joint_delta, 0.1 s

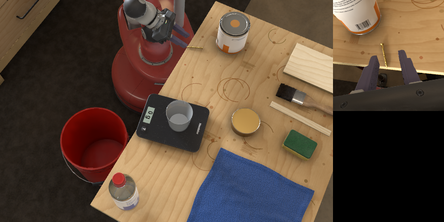R joints -9 -27 -22 109 39 81 106, 337 43 63, 36 68 -64, 88 -47 0, 34. Torso joints 133. Camera 1129 -250 1274, -40 11 -91, 29 96 -1

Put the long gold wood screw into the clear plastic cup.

R490489506509499504500500
